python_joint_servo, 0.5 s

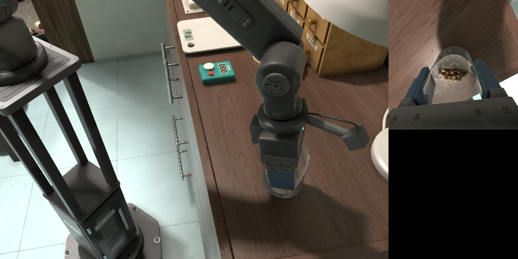R joints -17 53 77 0 40 1, 559 117 79, 17 5 -98, 28 -96 0, 66. Camera 661 -232 533, -44 53 -73, 80 59 -6
arm.servo_j([-0.292, 0.920, 1.342, -0.003, 0.699, 0.014])
arm.gripper.move(0.066)

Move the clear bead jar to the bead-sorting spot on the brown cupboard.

arm.servo_j([-0.257, 0.946, 1.333, 0.004, 0.683, -0.025])
arm.gripper.move(0.056)
